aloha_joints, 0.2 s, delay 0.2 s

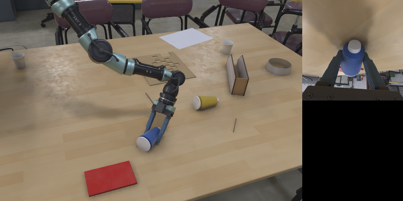R joints 56 39 -61 48 5 -100 131, 340 -325 19, -51 -39 -77, 61 -79 0, 47. Torso joints 671. Camera 60 -1050 784, 28 75 -60, 94 -33 3
[0.972, 0.682, -1.066, 0.837, 0.090, -1.737, 2.291, 0.58, 0.671]

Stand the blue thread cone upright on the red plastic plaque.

[1.107, 0.703, -1.045, 1.052, 0.128, -1.886, 2.248, 0.46, 0.672]
